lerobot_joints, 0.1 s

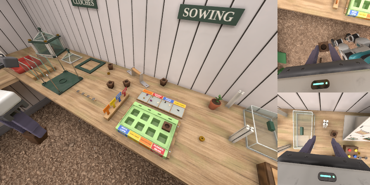R joints 130 107 -113 76 -105 89 6, 299 -738 172, 20 -13 -97, -58 -82 -1, 70. L joints 130 83 -114 134 104 -98 40, 301 330 233, 0 0 -100, -19 -98 0, 43. Torso joints 391. Base. Head 0 46. Camera 151 0 561, 69 0 -72, 0 -100 0
{"right_j1.pos": 130.5, "right_j2.pos": 106.7, "right_j3.pos": -113.3, "right_j4.pos": 76.5, "right_j5.pos": -105.2, "right_j6.pos": 88.8, "right_j7.pos": 5.8, "right_grip.pos": 55, "left_j1.pos": 130.2, "left_j2.pos": 82.9, "left_j3.pos": -114.3, "left_j4.pos": 133.6, "left_j5.pos": 104.2, "left_j6.pos": -98.2, "left_j7.pos": 39.6, "left_grip.pos": 34, "t1.pos": 390.7, "forward.pos": 0.0, "left.pos": 0.0, "turn_left.pos": 0.0, "pan.pos": -0.1, "tilt.pos": 46.0}

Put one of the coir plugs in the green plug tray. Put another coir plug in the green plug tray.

{"right_j1.pos": 129.8, "right_j2.pos": 103.1, "right_j3.pos": -116.9, "right_j4.pos": 64.6, "right_j5.pos": -104.4, "right_j6.pos": 81.8, "right_j7.pos": 6.3, "right_grip.pos": 55, "left_j1.pos": 130.2, "left_j2.pos": 82.9, "left_j3.pos": -114.2, "left_j4.pos": 133.6, "left_j5.pos": 104.3, "left_j6.pos": -98.2, "left_j7.pos": 39.7, "left_grip.pos": 30, "t1.pos": 390.2, "forward.pos": -0.1, "left.pos": 0.0, "turn_left.pos": 0.0, "pan.pos": -0.1, "tilt.pos": 46.0}
